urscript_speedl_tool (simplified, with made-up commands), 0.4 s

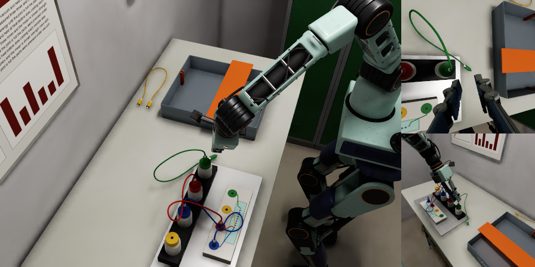R 50 918 792, -11 88 47, 7 -46 88, 28. Base. Camera 1105, 0 74 67, 100 0 0

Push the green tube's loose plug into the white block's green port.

speedl(in_tool([-0.002, 0.042, 0.124, 0.43, -0.27, -1.16]), a=5)
rq_move(204)
set_base([0.000, 0.000, 0.000])
